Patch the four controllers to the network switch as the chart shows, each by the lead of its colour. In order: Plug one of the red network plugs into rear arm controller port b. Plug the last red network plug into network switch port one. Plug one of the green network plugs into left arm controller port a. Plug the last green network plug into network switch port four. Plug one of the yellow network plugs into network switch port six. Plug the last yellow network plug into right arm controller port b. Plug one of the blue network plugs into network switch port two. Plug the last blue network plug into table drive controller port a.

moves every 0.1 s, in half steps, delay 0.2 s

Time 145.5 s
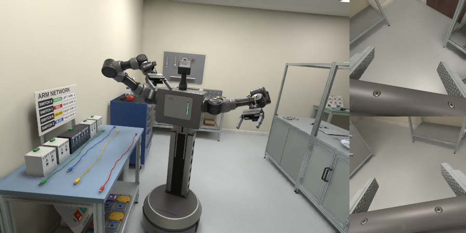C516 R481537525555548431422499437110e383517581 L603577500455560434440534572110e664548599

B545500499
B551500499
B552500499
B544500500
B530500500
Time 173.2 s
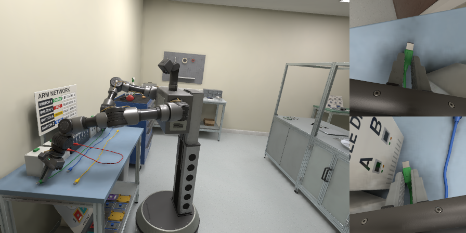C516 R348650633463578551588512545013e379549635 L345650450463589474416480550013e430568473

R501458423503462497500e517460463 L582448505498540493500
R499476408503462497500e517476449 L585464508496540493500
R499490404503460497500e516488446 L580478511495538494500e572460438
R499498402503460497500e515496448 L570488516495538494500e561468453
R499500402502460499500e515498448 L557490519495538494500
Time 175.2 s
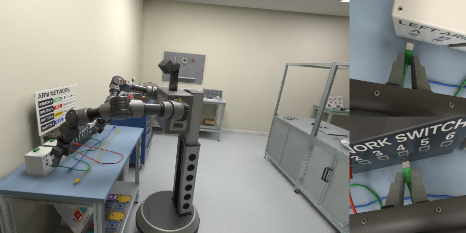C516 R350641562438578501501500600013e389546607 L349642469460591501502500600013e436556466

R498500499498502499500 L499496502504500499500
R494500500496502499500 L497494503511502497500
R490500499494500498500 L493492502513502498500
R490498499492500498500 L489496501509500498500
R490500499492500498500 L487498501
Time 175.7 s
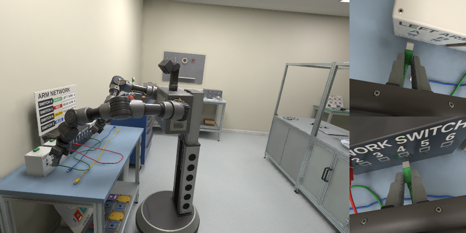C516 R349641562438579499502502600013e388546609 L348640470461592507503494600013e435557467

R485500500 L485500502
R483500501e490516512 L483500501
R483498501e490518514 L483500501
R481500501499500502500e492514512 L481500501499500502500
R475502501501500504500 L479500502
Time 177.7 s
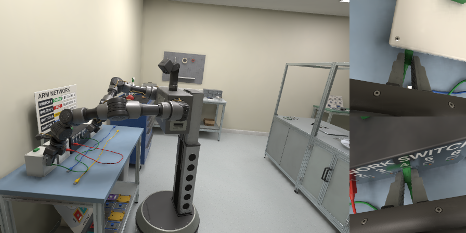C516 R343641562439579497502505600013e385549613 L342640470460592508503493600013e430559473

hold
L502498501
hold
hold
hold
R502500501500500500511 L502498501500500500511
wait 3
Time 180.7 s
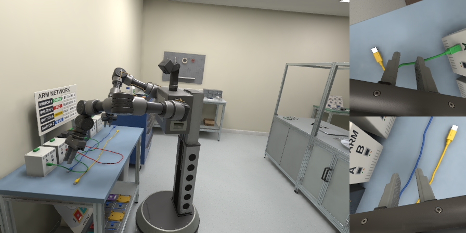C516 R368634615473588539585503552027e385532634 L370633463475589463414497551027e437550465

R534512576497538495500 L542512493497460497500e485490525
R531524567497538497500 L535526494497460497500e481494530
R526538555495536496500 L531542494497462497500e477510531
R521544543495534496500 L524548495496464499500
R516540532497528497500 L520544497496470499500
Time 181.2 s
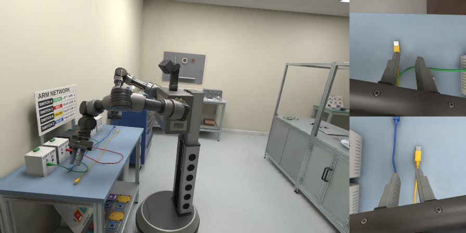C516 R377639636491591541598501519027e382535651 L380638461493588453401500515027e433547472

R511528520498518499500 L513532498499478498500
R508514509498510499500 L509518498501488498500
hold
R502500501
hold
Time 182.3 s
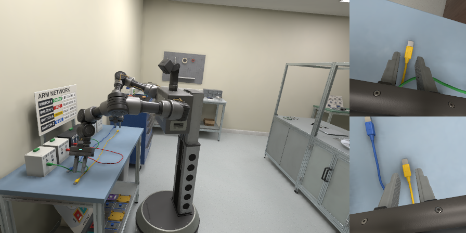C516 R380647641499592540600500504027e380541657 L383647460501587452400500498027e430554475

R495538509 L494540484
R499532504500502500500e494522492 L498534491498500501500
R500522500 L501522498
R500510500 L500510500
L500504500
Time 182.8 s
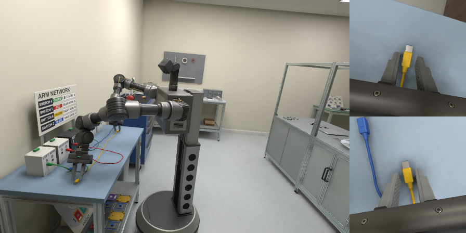C516 R379655643499592540600500502027e379547657 L382654457501587451400500498027e429560475

R500500500
hold
R500500500500500500473 L500500500500500500473
hold
L502500501
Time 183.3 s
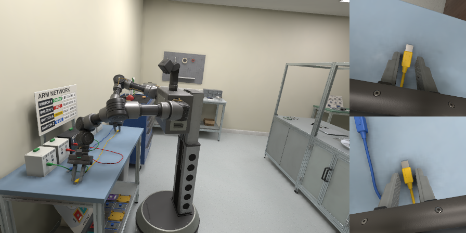C516 R379655643499592540600500502027e379548657 L382655457501587451400500498018e429561475

hold
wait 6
L501500498
hold
hold
hold
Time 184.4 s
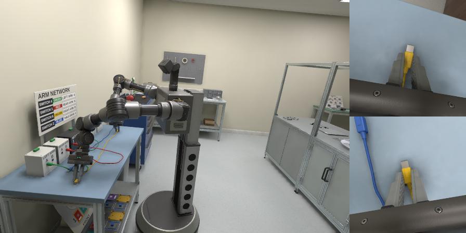C516 R379655643499592540600500502013e379548657 L382655457501587451400500498013e429561475

R502488501500494500500 L500482500502506499500
R500474500500488500500 L499464504502512499500
R499458498500480500500 L496442515500522500500
R495450496500474500500 L492430529500532500500
R490452493500468500500 L484430547500538500500
R486462490500468500500 L482444563500538500500e505448512
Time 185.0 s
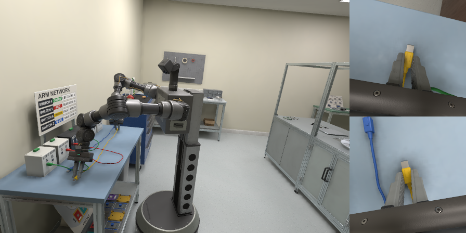C516 R378648642494592539599500515013e380542658 L381645460494587452401500513013e432552472

R483476487500468500500 L477468585500538500500e492462529
R479488486500468500500 L472484602500538500500
R480498484500466500500 L470496612500538500500
R478500481500466500500e502494486 L469498616502538501500
R478500481500466500500 L472500619502538501500
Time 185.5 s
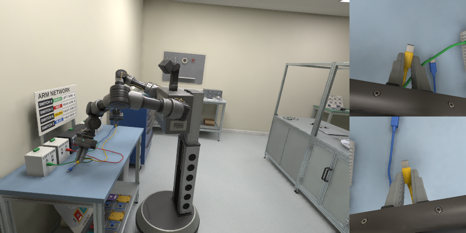C516 R374642639483592536590500543013e382537657 L375637482478587456411500545013e429544480

R476498481500468500500 L472498619502538501500
R479498479499468502500 L472498619500538500500e475494566
R478500481499468502500 L472500619500538500500e476494568
R478500481500466500500 L472500619500538500500
R478500481500466500500 L472500619502538501500
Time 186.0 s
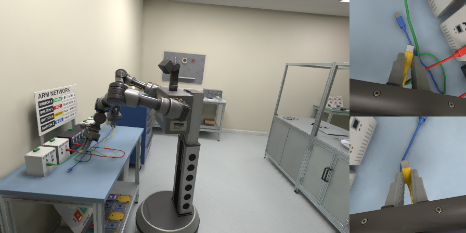C516 R369642634474592530576500565013e382536655 L368637509466587465429500570013e423543495

R479500479500468500500 L472498617502538501500
R479500479500468500500e498512514 L472498617502538501500
R479500479500466500500e497518526 L474500619500538500500
R481500480498468499500e497520524 L474500619500538500500
R480500482500468500500e498510520 L473498621501538502500
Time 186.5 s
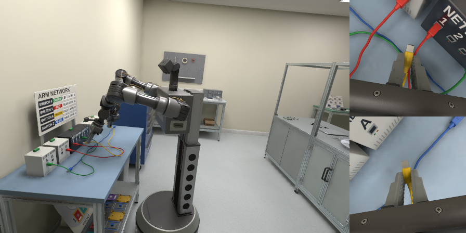C516 R363642629466592522554500584013e382538659 L361636539456587479456500590013e418545512

R479498479499466502500 L474498617501538502500
R479498477499466502500e500516523 L477500608502538501500
R481500478500468500500e499524531 L480500596500536500500e495522546
R484500483500468500500 L484498579500530500500e498520537
R484500483498468499500 L486500563502522501500e497518530
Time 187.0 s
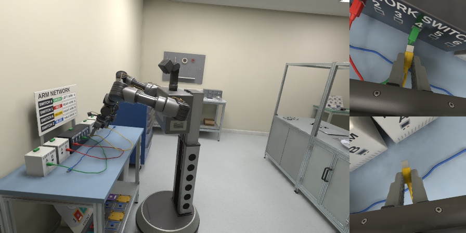C516 R358642624461591511527500596013e381542664 L354636569452587495488500599013e417548528

R487498486498472499500 L490510541501512502500e496526522
R493498490500478500500e502516523 L495520526e494536513
R496500493499486502500e498522520 L499524512500502500500e498530508
R497502495 L499520504e497520503
R499500498500498500500e499508504 L500512500
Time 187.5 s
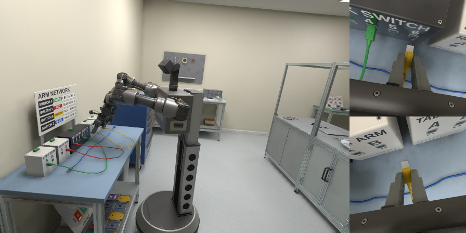C516 R355642620460592501503500600013e382545670 L351639581451587501502499600013e416555533

Re499508504
hold
hold
hold
L489502501
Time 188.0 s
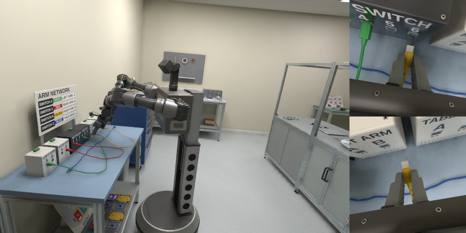C516 R355642620460592501501500600013e381547671 L351641581451587502502499600013e415556533

L479504502
L474504503499498502500
L479500500
L484498499e499516504
L484498499e498518506
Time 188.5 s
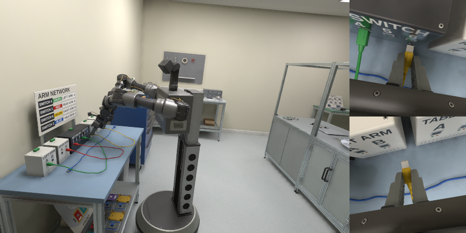C516 R355642620460592501501500600013e381547671 L347642582451587501502500600013e416558536

L479500500499500502500e502514509
L475502501499500504500e502510513
L475502501
L473502500501500504500
R496502501 L479502502
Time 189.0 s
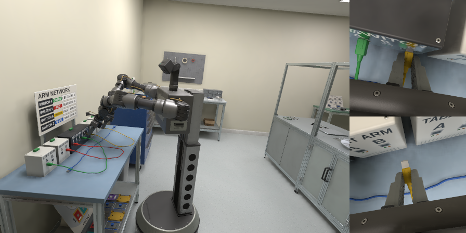C516 R355642620459591501501500600013e381547671 L343642582450587500502500600013e416561539

hold
L491502502501500502500
L502500501502500501500
L504500501
hold
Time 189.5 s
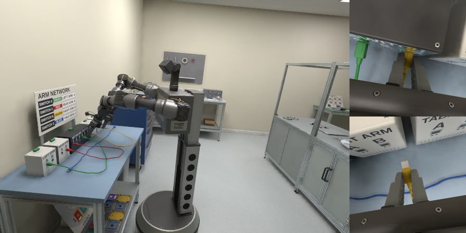C516 R355642620460591501501500600013e381547671 L343642582451587500501500600013e416561538

hold
L502500501
hold
L502500501501500498511
hold
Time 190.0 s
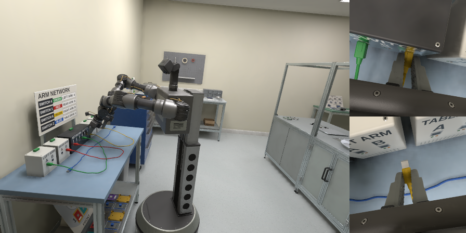C516 R354642620460592501501500600013e381547671 L343642582450587501501500600013e415561538

hold
hold
L504492499
L513476499
L517466492
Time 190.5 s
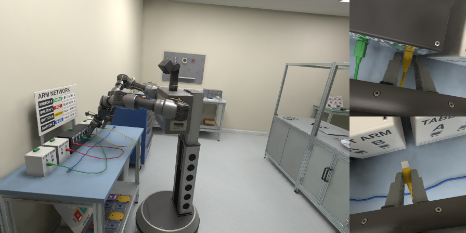C516 R354642620460592501501500600013e381547671 L343641582451587501501500600024e416561538

L520466483
R497500495 L517476461500498500500
R493500488 L513490435498492499500
R486500477 L509498413499482498503
R479500471 L510500401501470498500
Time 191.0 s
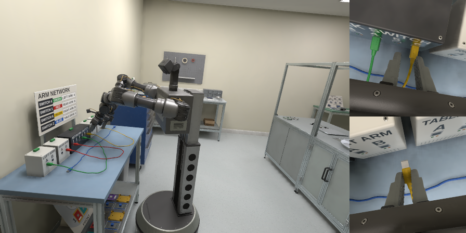C516 R354642619460592501501500600013e381547670 L348635574451587499499500600024e415554528

R481500472 L510500393501462498500
R486498477 L513500391501460498500
R489498487 L513500391499460498500
R489498495 L514500394499460498500
R485500500 L514500394499458498500e509484461
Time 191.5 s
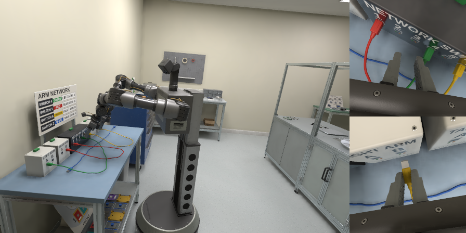C516 R350642613460592501501500600013e380548665 L351635548454588485469500595027e416554513

R483500501 L515498392501458498500e511474463
R483500501 L514498394501460498500
R485500500 L515500396501460498500
R484500499 L513500398501460498500e509490469
R475502501499500502500 L511500403501460498500e509486478
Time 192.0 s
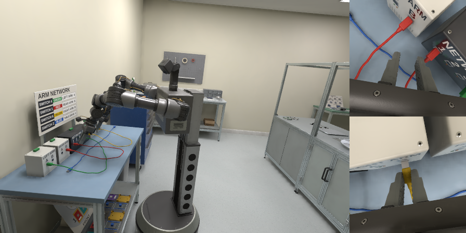C516 R346642613460592501501500600013e380548665 L355635521464588471437500578027e419551502

R473502500499500504500 L510500413501460498500e506496481
R473502500 L511502420501458496500e504504485
R473502500 L508504429501460496500e501498498
R479502500 L506506435501460498500e498496508
R485502500 L505512445500460500500e496500513
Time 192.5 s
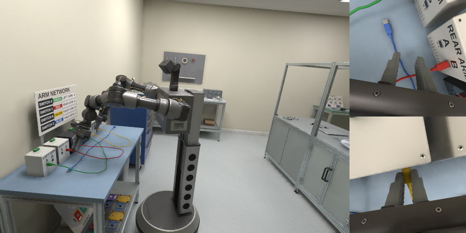C516 R344642613460592501501500600013e380549665 L359635499478590461414501550027e420549497

R496502501499500502500 L505524456501460498500e493518517
R502502501 L505536462501460498500e488536519
L505544468502462499500
L506540479502468501500
L506528487500476500500
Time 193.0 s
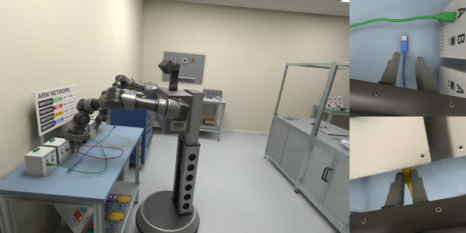C516 R344642613460592500501500600013e380548665 L360641487493590457401501517027e418555501

L504516493500486500500
L501508498500494500500
hold
hold
hold
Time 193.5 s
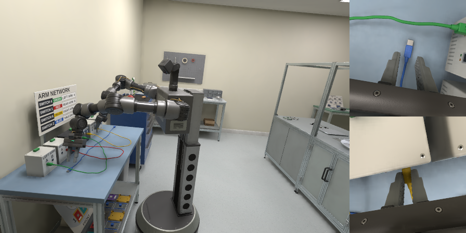C516 R344642613460592500501500600013e380548665 L361645485499590457400501505027e417561504

R502502501501500498511
hold
hold
R502500501500500500500
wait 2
R504490499500502500500
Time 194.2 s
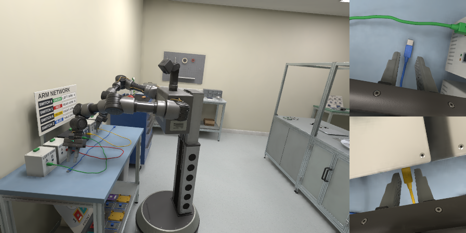C516 R344642613460592501501500600024e380548665 L361645485499590457400501505027e417561504

R511476499500508500500
R518466503500516500500
R519466507500528500500
R516476515500536500500e503476476
R512490524502538501500
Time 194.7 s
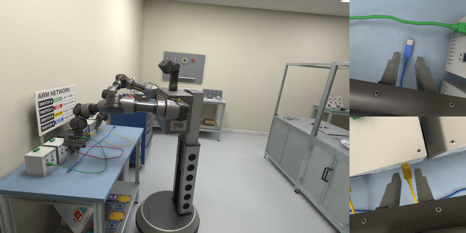C516 R347636614461592505513500599024e380544664 L361645485499590457400501505027e417561504

R513498535502538501503e501486488
R514500546500538500500e505482497
R517498551500538500500e507480504
R517498555501538498500e505488510
R518500553501538498500e505490512
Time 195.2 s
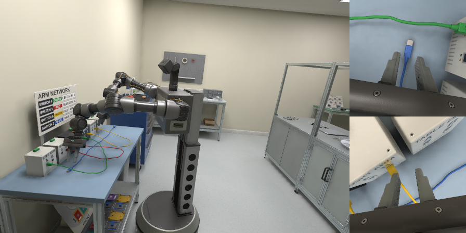C516 R350635623464592518545500589027e381540661 L361645485499590457400501505027e417561504

R517500555500538500500e508482509
R517500555502538501500e508482509 L500500500
R520498554502538501500e506490516
R520498554501538498500e505500520
R520500554501538498500
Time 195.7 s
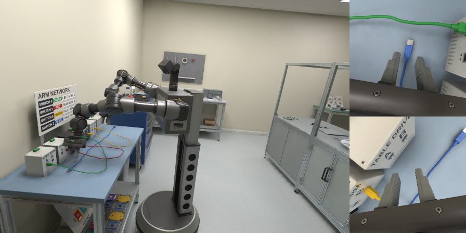C516 R355635637472592529572500569027e383536665 L361645485499590457400501505027e417561504

R519502556500538500500
R520500554500538500500e507498525
R520500552500538500500e510488517
R519500551502538501500e510488517
R517510549502538501500e505502520
